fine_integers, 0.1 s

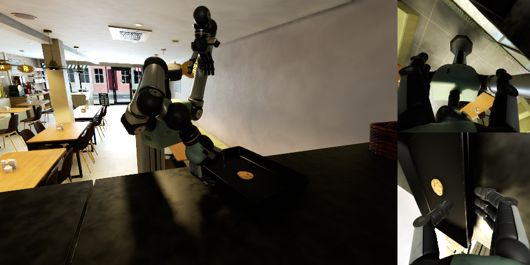R 619 -303 66, 25 49 -83, -27 -79 -55, 41, tips 0 -30 145, 23 29 146, 0 29 146, -23 30 146. L 335 -36 392, 0 0 -100, 0 -100 0, 126, tips 0 76 145, 23 -74 147, 0 -74 147, -23 -74 147. Camera 916 -780 362, -59 76 -28, 78 62 3
61893,-30302,6632,-25305,4551,-2295,4115,0,-3017,14495,2303,2871,14644,0,2868,14638,-2303,2994,14616,33510,-3581,39159,-31401,9,30,12610,0,7575,14485,2303,-7409,14653,0,-7409,14653,-2303,-7409,14653

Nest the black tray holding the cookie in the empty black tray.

61854,-30535,7018,-25301,4550,-2294,4177,0,-3047,14553,2303,2948,14642,0,2844,14675,-2303,2977,14606,33541,-3594,39160,-31412,7,15,12610,0,7576,14485,2303,-7410,14652,0,-7409,14652,-2303,-7409,14652
